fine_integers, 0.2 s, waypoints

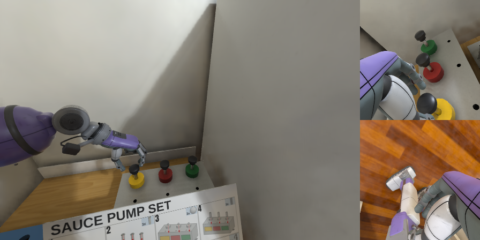R -28 -214 472, 75 43 -51, -60 12 -79, 30, tips 15 25 124, 21 69 125, 4 69 126, -12 70 122. L 448 242 1003, 1 -1 -100, -61 79 -1, 42, tips 16 -17 124, 24 -75 126, 6 -75 125, -11 -42 58. Base. Camera 181 18 1331, 88 17 -45, 20 -98 0
-2842,-21409,47170,-15801,14172,-3735,2953,1476,2476,12426,2098,6920,12514,403,6938,12580,-1246,7003,12171,44839,24218,100332,-10147,29692,-143,4238,1580,-1739,12434,2388,-7489,12560,559,-7464,12485,-1064,-4200,5756,0,0,0

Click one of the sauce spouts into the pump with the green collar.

-2865,-21423,47144,-15800,14171,-3736,2961,1460,2452,12430,2096,6907,12484,404,6940,12584,-1248,7035,12176,43301,26304,102386,-9419,29820,-34,4840,1484,-1534,12431,2386,-7840,12555,556,-7816,12481,-1008,-4054,6408,3,-3,0
